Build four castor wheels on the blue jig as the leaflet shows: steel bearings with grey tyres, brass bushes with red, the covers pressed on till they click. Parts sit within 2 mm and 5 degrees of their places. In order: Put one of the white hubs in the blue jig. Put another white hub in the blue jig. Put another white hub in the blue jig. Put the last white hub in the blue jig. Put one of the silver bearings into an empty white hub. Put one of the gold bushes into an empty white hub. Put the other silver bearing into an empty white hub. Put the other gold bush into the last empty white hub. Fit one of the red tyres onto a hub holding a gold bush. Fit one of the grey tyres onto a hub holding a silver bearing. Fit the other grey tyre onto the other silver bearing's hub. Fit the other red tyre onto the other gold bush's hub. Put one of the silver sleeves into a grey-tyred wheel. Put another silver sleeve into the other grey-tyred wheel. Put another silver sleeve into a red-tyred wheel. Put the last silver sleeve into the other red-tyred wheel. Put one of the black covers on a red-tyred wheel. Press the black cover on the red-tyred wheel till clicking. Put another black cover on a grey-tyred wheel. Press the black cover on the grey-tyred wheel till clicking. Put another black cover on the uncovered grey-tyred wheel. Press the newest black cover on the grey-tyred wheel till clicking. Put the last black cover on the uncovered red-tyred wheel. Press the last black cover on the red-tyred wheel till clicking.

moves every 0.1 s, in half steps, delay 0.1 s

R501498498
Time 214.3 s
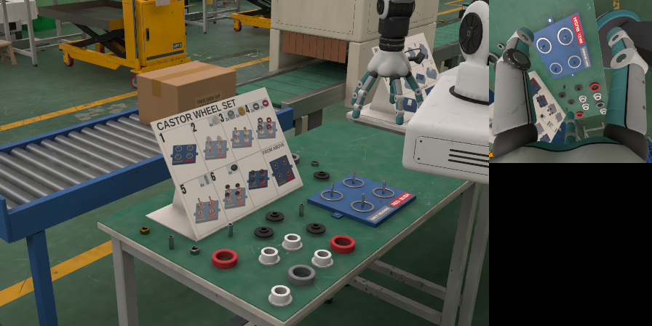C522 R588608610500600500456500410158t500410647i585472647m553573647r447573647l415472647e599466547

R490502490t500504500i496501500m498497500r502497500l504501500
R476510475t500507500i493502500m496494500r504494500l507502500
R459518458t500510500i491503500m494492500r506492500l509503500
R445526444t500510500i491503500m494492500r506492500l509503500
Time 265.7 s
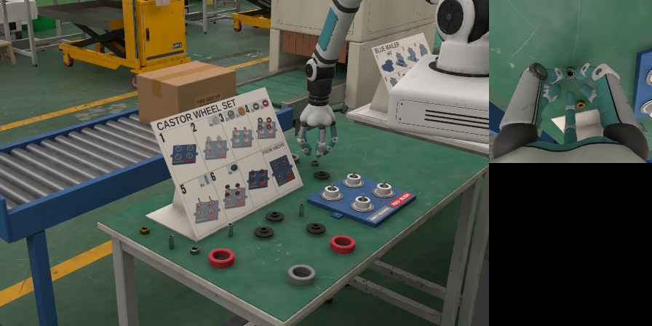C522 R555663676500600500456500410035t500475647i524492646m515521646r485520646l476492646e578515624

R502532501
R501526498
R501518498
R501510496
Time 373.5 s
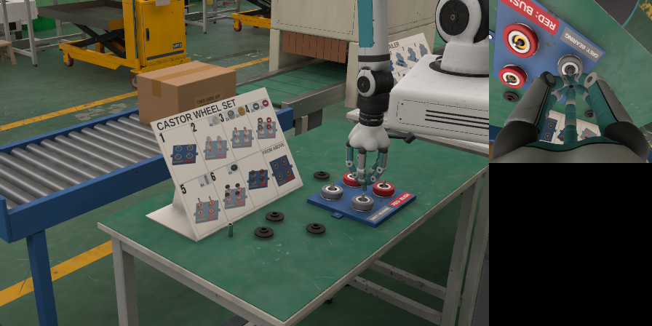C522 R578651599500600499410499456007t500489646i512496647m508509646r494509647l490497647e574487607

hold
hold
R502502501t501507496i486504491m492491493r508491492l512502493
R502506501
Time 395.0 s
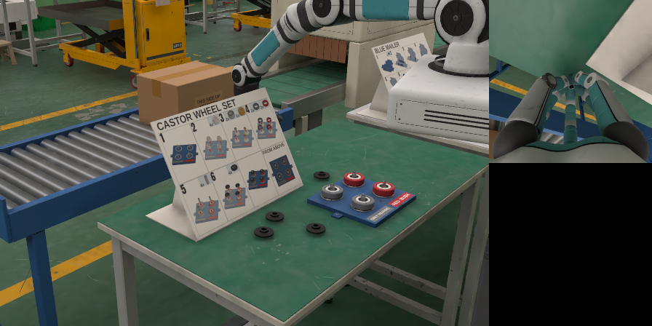C522 R501667677500600499410500456007t500490647i512497647m508511647r493509647l491497647e555544614

R506450499r508490493
R525430505
R549422509
R575438513
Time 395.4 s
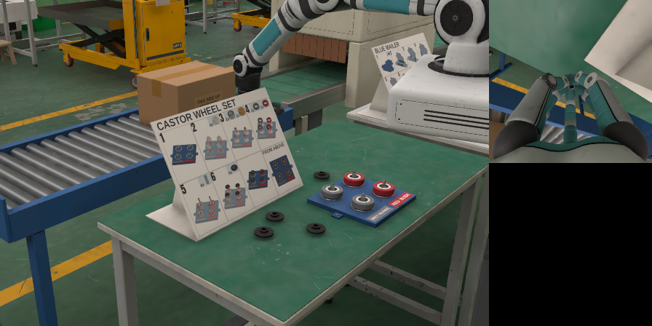C522 R504658678500600500410500456007t500490647i511497647m507511647r493509646l490497647e556533614

R596466509
R608486498
R610494487
R605496470
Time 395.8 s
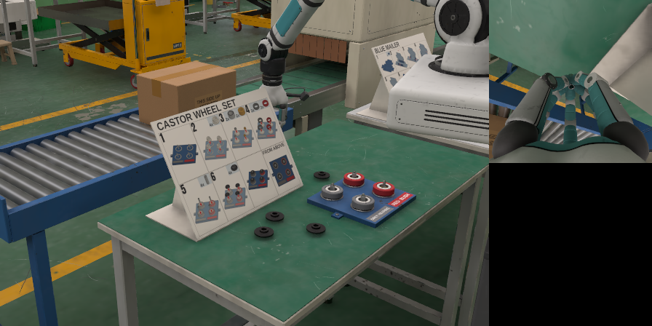C522 R523649679499600500410499456007t500490647i511497647m507511647r493509646l490497647e565516617

R600498458
R594498445r509491493
R590498434
R584498427
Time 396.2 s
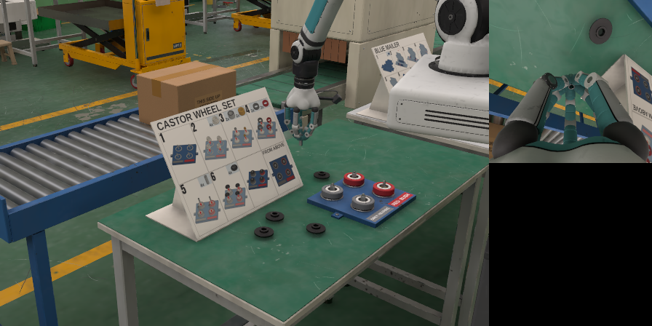C522 R546649671499600500410499456007t500490647i511497647m507511647r493509646l490497647e574503617

R578498421
R573498418
R573498415
R571498414
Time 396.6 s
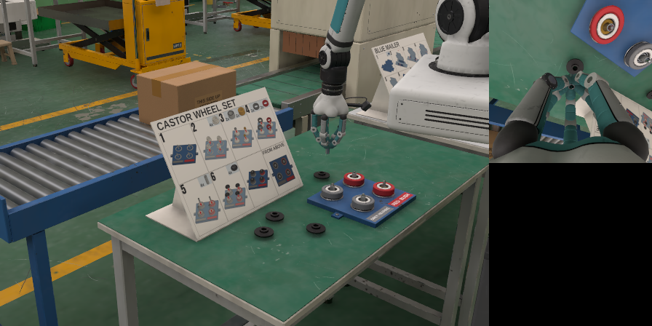C522 R563649653499600500410499456007t500490647i512497647m507511647r493509646l491497647e581493615

R572498416
R573500418
R575500419
R573502428
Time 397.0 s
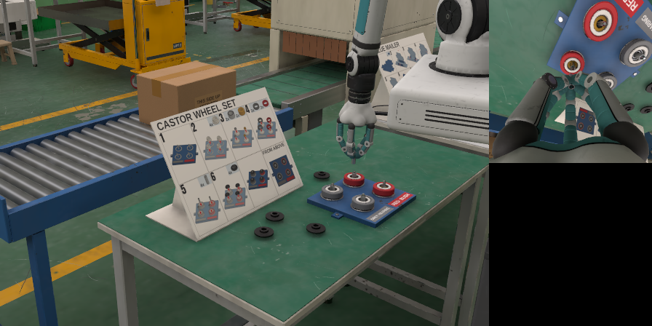C522 R579649635500600500410500456007t500490647i512497647m507511647r493509646l491497647e587487613

R568506439
R554512456
R537514474
R519508487
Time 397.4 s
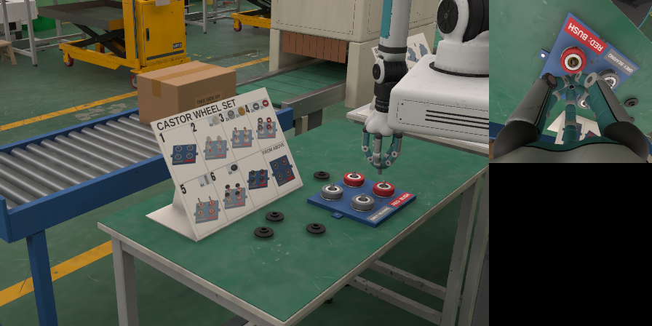C522 R593650621500600500410500456007t500490647i512497647m507511647r493509646l491497647e595486614

hold
hold
hold
hold
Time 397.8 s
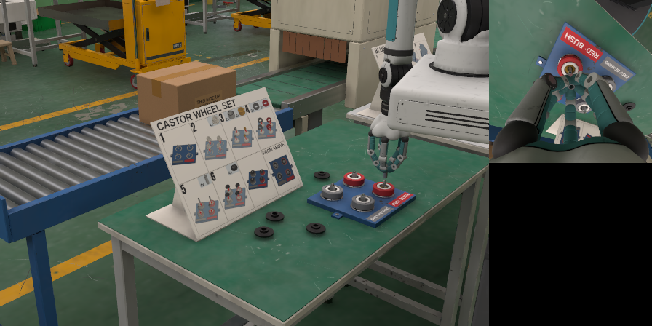C522 R596651620500600500410500456007t500490647i512497647m507511647r493509646l491497647e597487616

R501500498t500509495i486503492m493488492r510491493
R501502498
R502504501
R503506503
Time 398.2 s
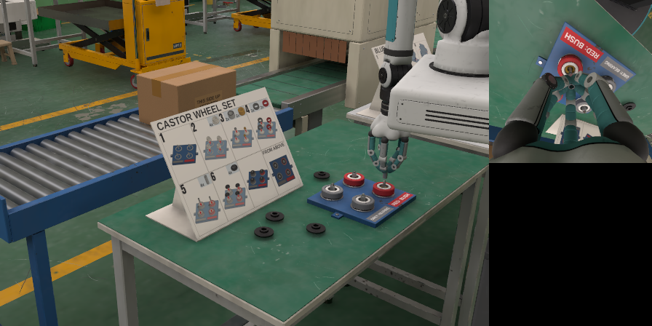C522 R596652620500600499410500456007t500490647i511496647m508510647r494510647l491497647e597487616

R503510500
R501510498
R500508500
R501510498i487505492m491489492r507490493l511503493
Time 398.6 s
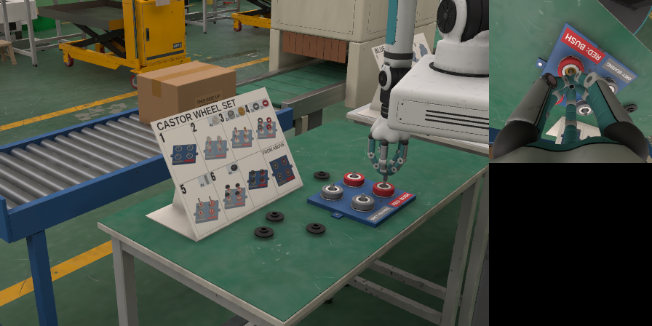C522 R596654620500600499410500456007t500490647i511496647m508510647r495510647l491497647e597489617

R501510498
R501510498i488507492m490490492r505488493l511502493
R501510498
R501510498
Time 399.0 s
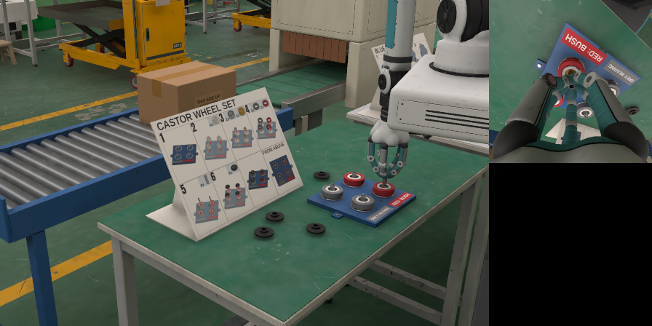C522 R596656620500600499410500456007t500490647i511495647m509510647r495510647l491498646e597492619

R501508498
R500508500
R500510500t501509495i488508492l512502494
R501510498
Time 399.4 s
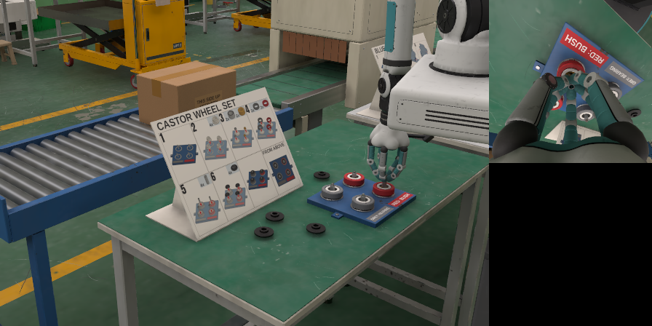C522 R596659620500600499410500456007t500490647i511495647m508510646r495510647l490497646e596494620

R501510498
R501510498
R501510498
R501510498
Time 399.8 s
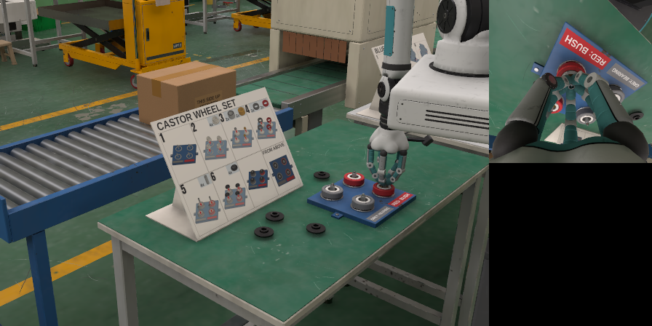C522 R596661620500600499410500456007t500490647i512497647m507511647r494510647l491496647e596497622

R501508498t501509495i487504492
R500506500i486503493m493488492l511505493
R501498498
Rt501508496i486502493r510491493l511506493
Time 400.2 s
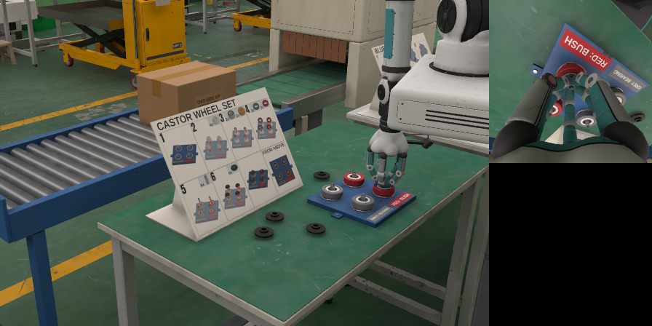C522 R596663620500600499410500456007t500490646i512499647m506511646r492508647l491496647e596498623

R500500500
Ri486501492m493487492r511491493
hold
hold
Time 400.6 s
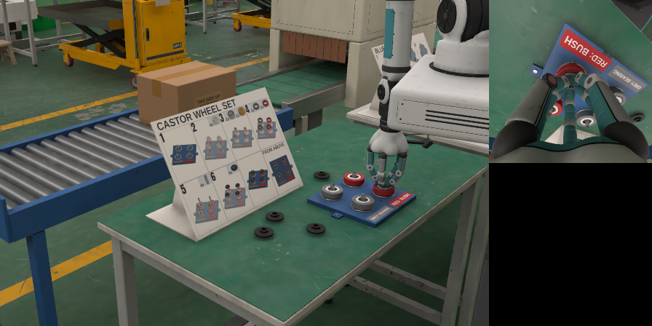C522 R596663620500600499410500456007t500490647i512498647m507511646r492509647l491496647e596498623

Rt500505497i491502495m496492495r506494495l507503495
Rt500501499i499501499m499499499r501499499l501501499
Rt500499500i500501500m500501500r499500500l499500500
Ri501500500r499501500
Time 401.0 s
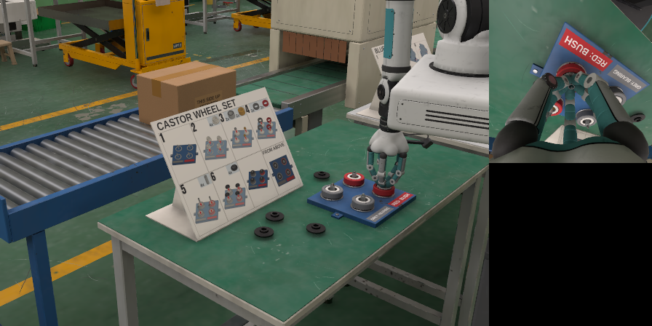C522 R596663620500600499410500456008t500490647i512497647m507511647r492509647l490496647e596498623

Rt500499500m500500499l499500500
Rt500499500i501499500m501500500r499501500
Rt500495500i504498500m503503500r497504500l496498500
Rt500491499i508496499m505506499r495507499l491497499
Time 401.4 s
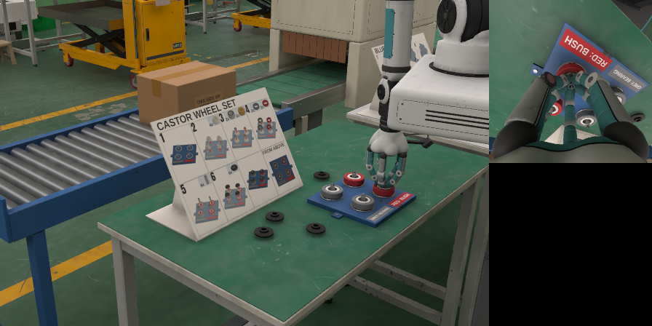C522 R596663620500600499410500456011t500488647i513497647m508513647r491510647l489496647e596498623

Rt500487499i512495499m507508499r493511499l486496499
Rt500487500i514494499m507509500r494510500l487496500
Rt500490501i511496500m507509501r494509501l489497501
Rt500491501i509497501m507509501r495508501l490497501
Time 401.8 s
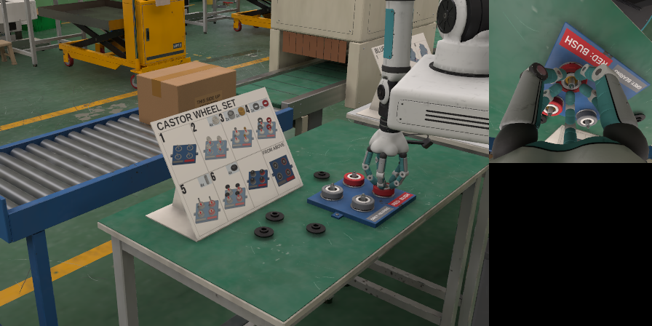C522 R596663620500600499410500456036t500474646i525492646m515521646r485520646l476492646e596498623

Rt500491500i509497501m507510500r494509500l489497500
Rm505507500r494509500
Rm503503500r497505500
Rt500498500m501500500r499502500l498499500
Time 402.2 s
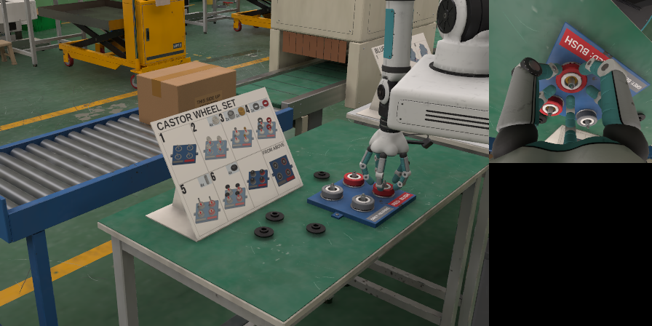C522 R596663620500600499410500456058t500464647i534489647m522531647r478530646l466489646e596498623

R501490498m499499500
R501470498r500499500
R489456507
R466458526
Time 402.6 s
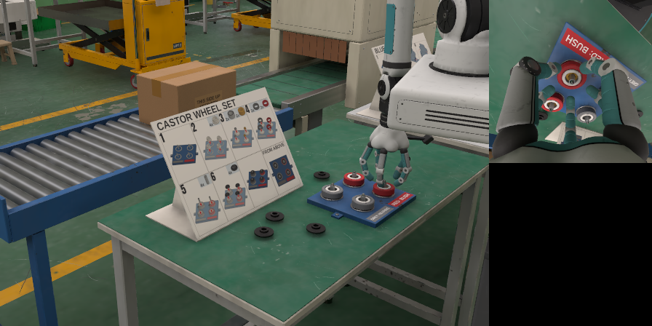C522 R596658621500600500410500456059t500463647i536489647m522530647r478530647l465488646e596495621

R443468547
R432482558
R428494560
R428500560
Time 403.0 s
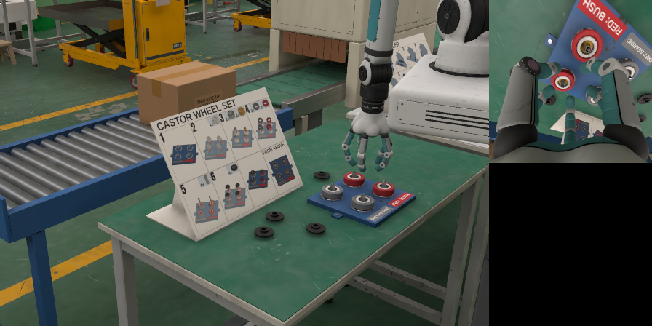C522 R583653632500600500410500456058t500463647i536489647m522530647r478530646l465488646e590490616

R429502558
R430504559502500501500
R433512556
R441520550
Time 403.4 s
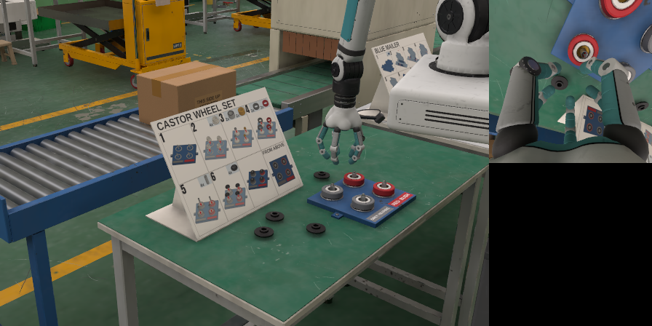C522 R567654645500600500410500456058t500463647i536489647m522530647r478530646l465488646e581494615

R454528537
R474530522
R490524510
R499512502
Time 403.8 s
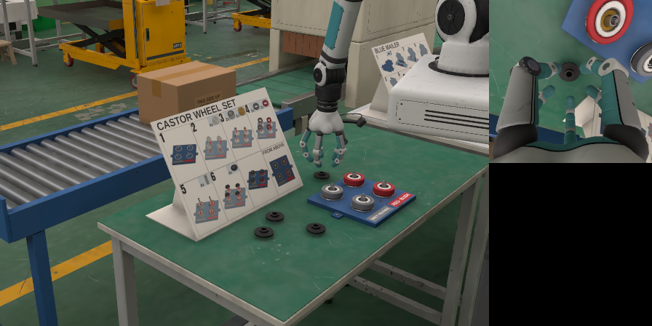C522 R558660653500600499410500456058t500463647i536489647m522530647r478530646l465488646e576503618

hold
R501498498
hold
R500504500
R498518499
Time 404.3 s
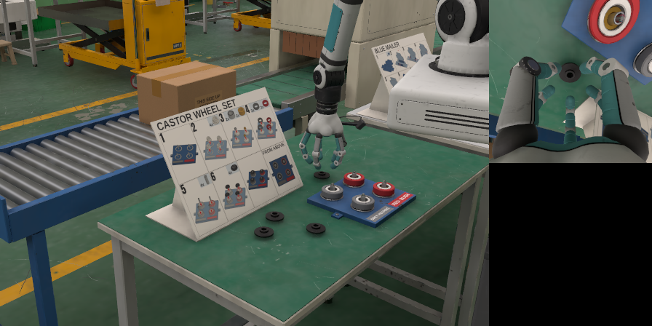C522 R558661653500600500410500456058t500463647i536489647m522530647r478530646l465488646e575504619

R498530499
R498536499
R500534500
R501526498
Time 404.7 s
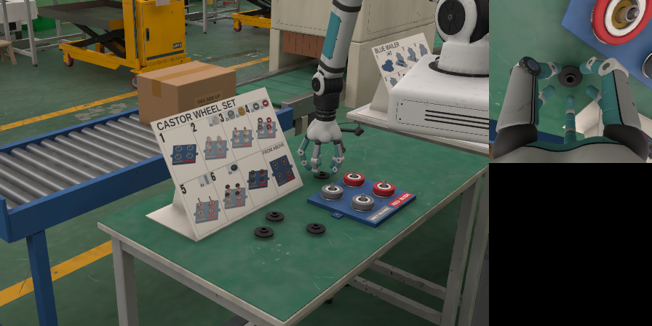C522 R557668653500600500410500456058t500463647i536489647m522530647r478530646l465488646e574510620

R501516498
hold
hold
hold
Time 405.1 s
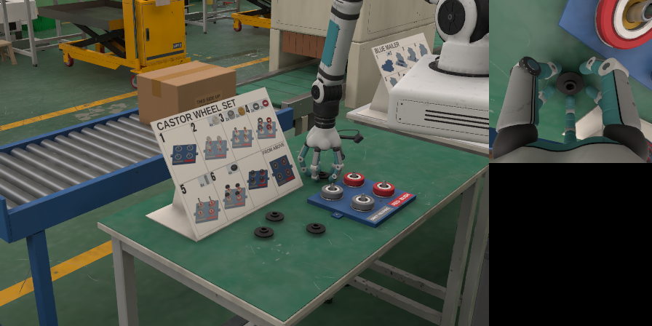C522 R557672653500600500410500456058t500463647i535489647m522530647r478530646l465488646e574514622

Rt500503500i497501500m499498500r502498500l502501500
Rt500505500i495501500m497496500r503496500l504501500
Rt500505500
Rt500505500i495502500m497496500r503496500l504501500
Rt500505500i495502500m497496500r503496500l504501500
Rt500505500i495502500m497496500r503496500l504502500
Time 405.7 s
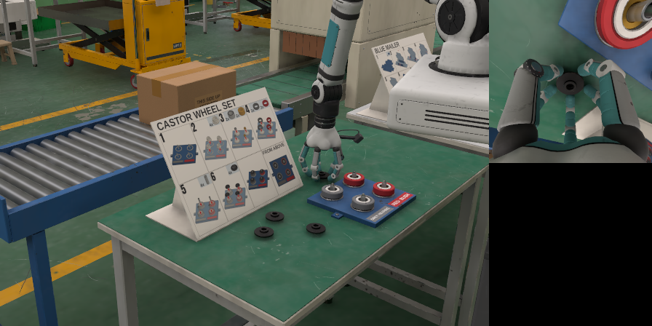C522 R557672653500600500410500456048t500468647i531490647m519526647r481526646l468489646e574514622

Rt500501500i495502500m500499500r501500500l504502500
Ri500500499l504502501
Rt500504498i495502498m497495498r504495498l503501499
Rt500508497i491503496m493491496r507490496l508502496
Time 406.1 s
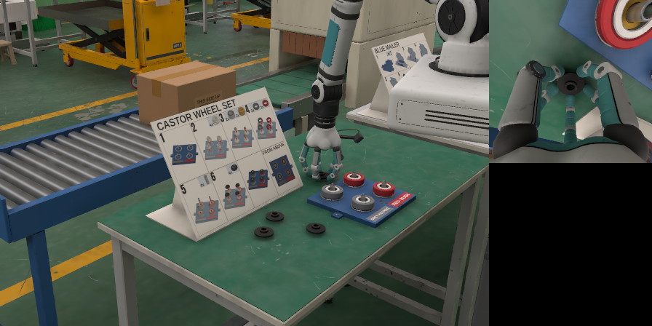C522 R557672653500600500410500456046t500470647i529491647m519526647r482526647l471491647e574513622

R501492498t500508497i489504496m493490496
R501470498
R507446495
R517426486
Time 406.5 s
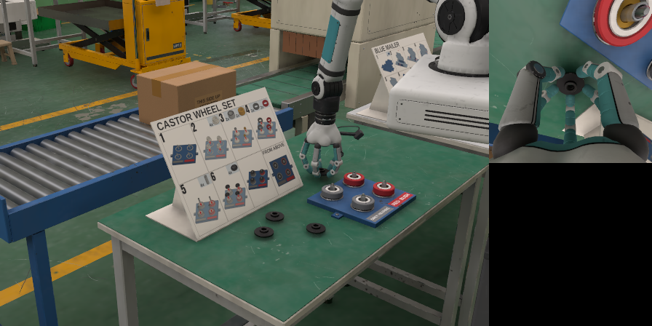C522 R558668653500600500410500456043t500471647i528491647m517524647r482524647l472491646e574511621

R533424470
R554446454
R567472444
R567492441
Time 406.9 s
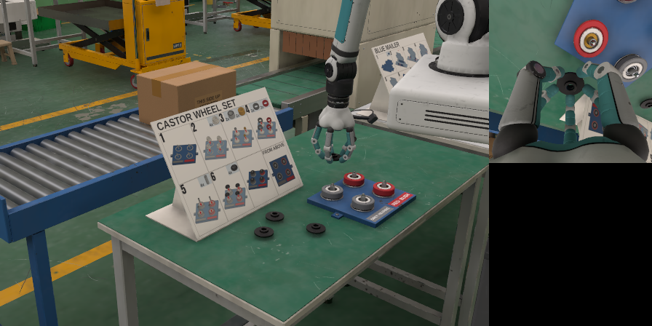C522 R567654645500600500410500456043t500471647i528491647m517524647r482524647l472491646e579496616

R556506451
R538514467
R524514481
R510508490
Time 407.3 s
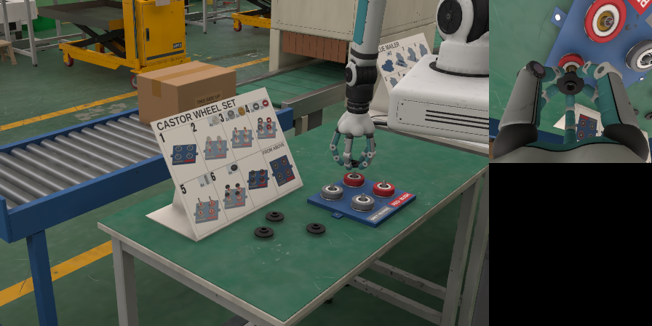C522 R577656636500600500410500456043t500471647i528491647m517524647r482524647l472491646e585493616

hold
R501498498
hold
R501500498
R504506498
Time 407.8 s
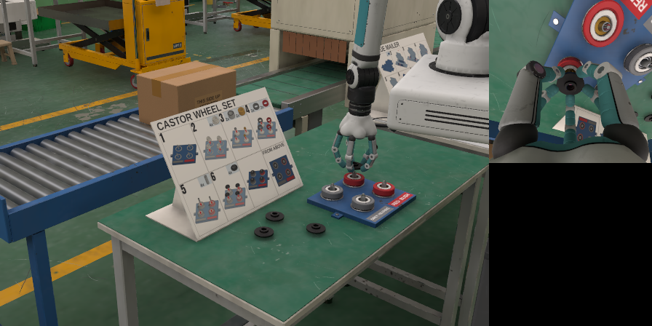C522 R578657636500600500410500456043t500471647i528491647m517524647r482524647l472491646e585494617

R504514498
R501522498i491503496r508493496l508503497
R501524498
R501518498
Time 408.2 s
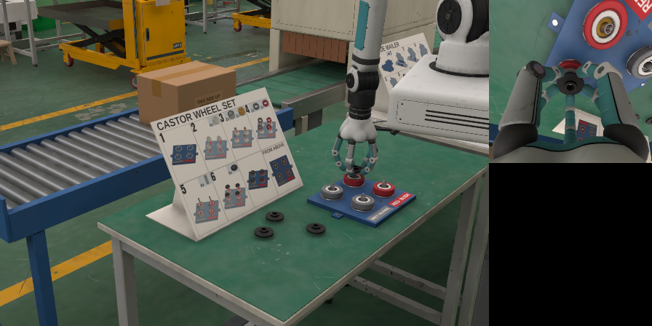C522 R578660636500600500410500456043t500471647i528491647m517524647r482524647l472491646e585497619

R501510498
hold
hold
Rt500506498i492503497m495493497r505493497l506502498
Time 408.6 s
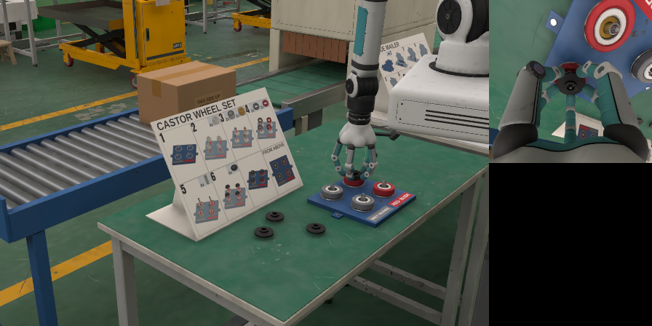C522 R578663635500600500410500456043t500471647i528491647m518524647r483524647l472491646e584500620

Rt500503499i497501499m498497499r502497499l503501499
Rt500499500i501500500m500501500r500501500l499500500
Rr500501500
Rt500499500m500501500r500501500l499500500
Rt500499500i501500500m501500500r500501500
Rt500498500i502499500m502502500r499502500l498499500
Rt500498500i503499500l498499500
Rt500498500i502499500
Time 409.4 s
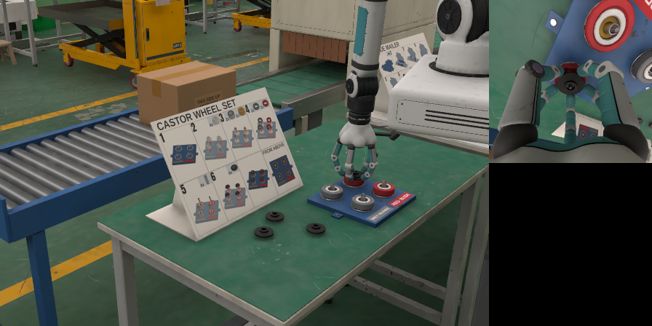C522 R578663635500600500410500456048t500469647i530490647m519526647r482526647l470490646e584500620

hold
Rm500500499
R501486498
R498472499
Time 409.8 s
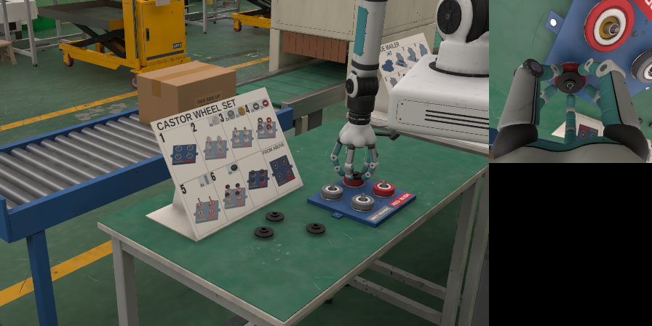C522 R578663635500600500410500456051t500467647i532489647m520528647r481527647l469490646e584500620

R498474499
hold
hold
hold
Rt500504499i497502499m499498500r502496499l502501500
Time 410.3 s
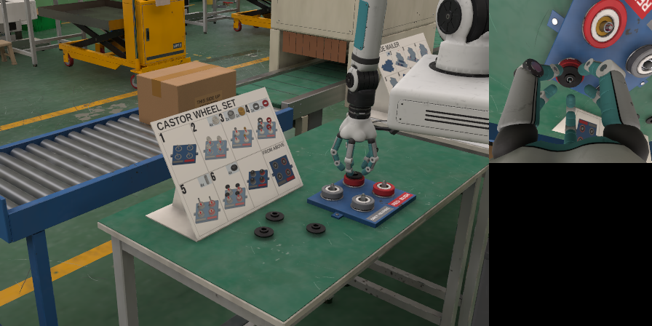C522 R578659635500600500410500456051t500467647i532489647m520527646r481527647l469490646e585496618

Rt500507499i493503499m497495500r504493499l506502500
Rt500510500i490503500m495493500r506491499l509503500
Rt500504500i494502500m494492500r503496500l507502500
Rt500504500i496501500m497496500r503496500l505502500
Rt500503500i496501500m497496500r502497500l504501500
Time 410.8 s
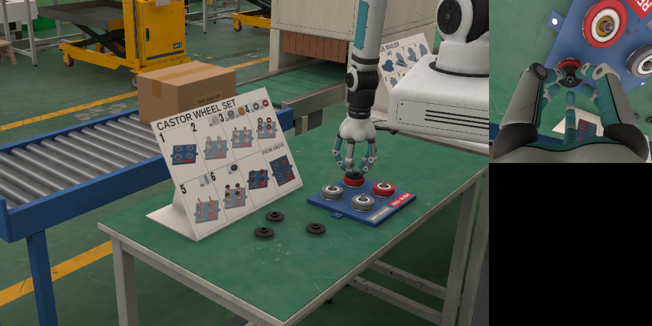C522 R578659635500600500410500456035t500475647i524492647m516521647r485520646l476492647e585496618

Rt500505498i493502497m496495497r504494497l507502497
Rt500500501i499500500m499500500r500499500l501500500
R501502498t500501499i498501499m498498499r501498499l503501499
R501508498t500508497i490504495m494491495r507491495l510504495
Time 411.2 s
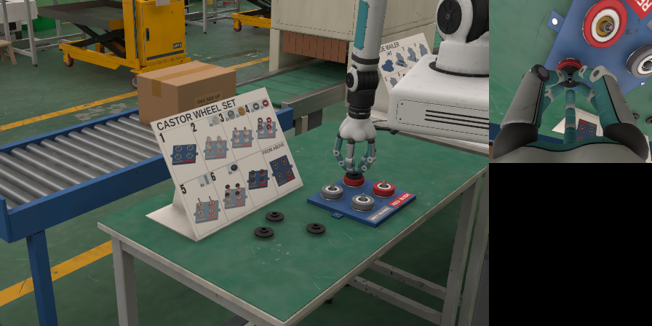C522 R578659635500600500410500456025t500479646i519494645m512517645r488516645l481494645e585496618

R501514498t500501500i501500501m500500501r500501501l499500501
R501516498t500503499i496501498m498497498r503497498l504501498
R501514498t500496502i506498503m503505503r496506503l494498503
R501512498t500496502r497504502l495498502
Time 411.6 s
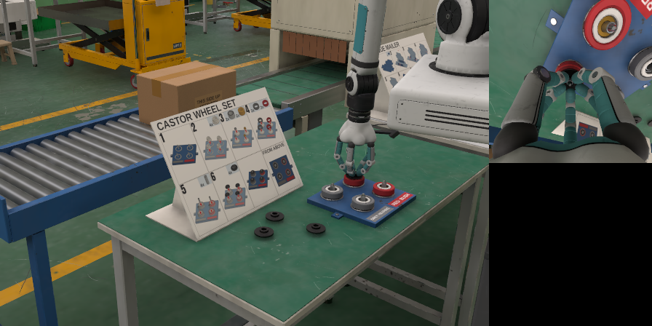C522 R578662635500600500410500456019t500482645i517495645m510514645r490514645l484495645e584499619

R501516498i505498503m503504503r496505503l494498503
Rt500494503m503505503l493498503
Ri506497503m504505503r495505503l493497503
Rt500493504i507497504m504505504r495506504l492497504
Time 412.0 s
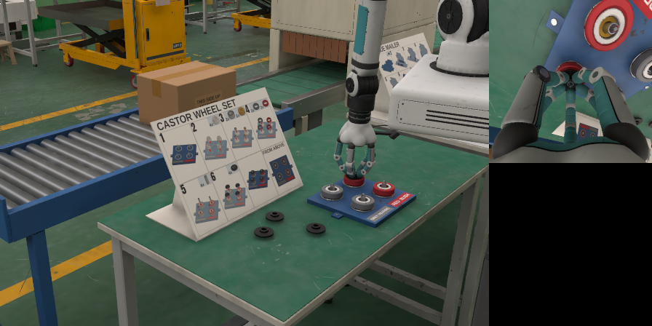C522 R578662636500600500410500456019t500482644i517495645m510514644r490515645l483495645e584499620

Rt500492504m505506504
R501506498t500488504i512495504m508510504r492510504l488496504
R501486498t500482504i517494504m511514504r489514504l483494504
R490466490t500479503i520493503m513517503r487517503l480493503
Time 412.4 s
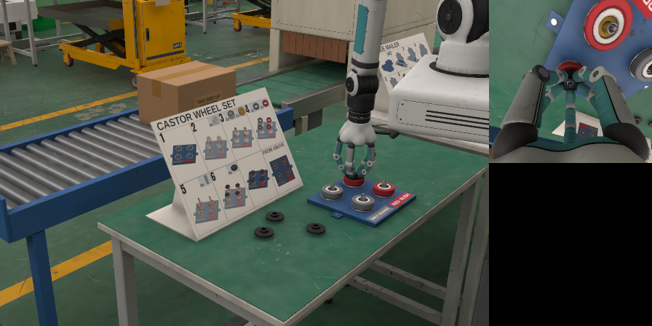C522 R578661635500600500410500456031t500476647i522493647m514519647r486519647l477493647e584499619

R467454470t500489500i512496500m507510500r493510500l489496500
R445458450t500496498i505499498m503504498r497504498l496499498
R430476440t500501498i500500498m500500498r500500498l501500498
R426492436t500502499r501499499l501501499
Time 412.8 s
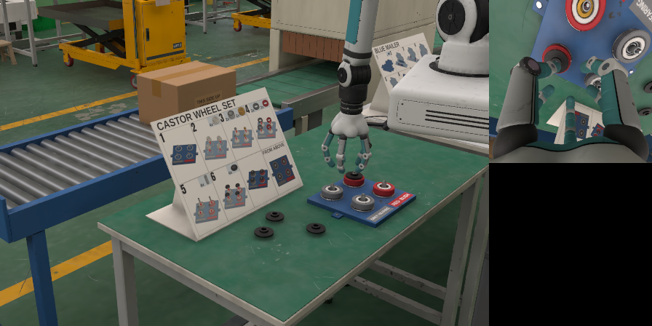C522 R569653628500600500410500456061t500461647i536488647m522530647r477531647l464488647e579491613

R424498435
R424498435
R424498435
R424498435
